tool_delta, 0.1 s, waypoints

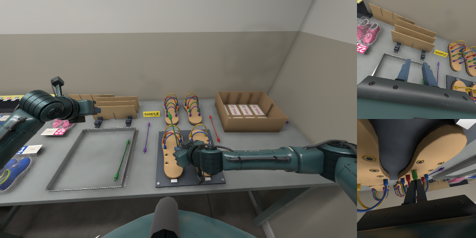R -1 472 355, -45 61 65, -82 1 -57, 5. L -338 335 434, -3 65 76, 99 -7 10, 31. Base. Camera 541, 0 66 76, 100 0 0

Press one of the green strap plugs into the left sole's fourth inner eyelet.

R524497510500507501495 L501500503500500500500 B500500500
